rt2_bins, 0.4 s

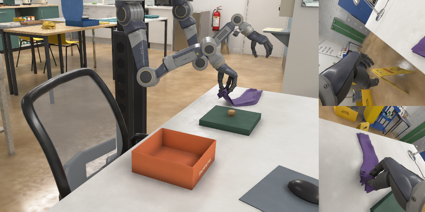R 484 3 67, -2 -3 -100, 57 82 -3, 3, tips 15 34 125, 20 53 126, 4 52 126, -13 48 121, -28 48 110. L 478 415 173, 12 31 -94, -99 -4 -14, 46, tips 15 -17 124, 21 -77 126, 4 -77 125, -13 -78 122, -28 -80 109. Base. Camera 1144 -1313 504, -59 74 -34, 78 63 2

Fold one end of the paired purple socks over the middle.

0 153 162 151 118 135 166 255 128 128 128 128 127 128 128 127 128 128 128 128 128 128 128 128 128 128 128 128 128 134 128 128 128 128 128 128 128 128 128 128 128 128 128 128 128 128 128 128
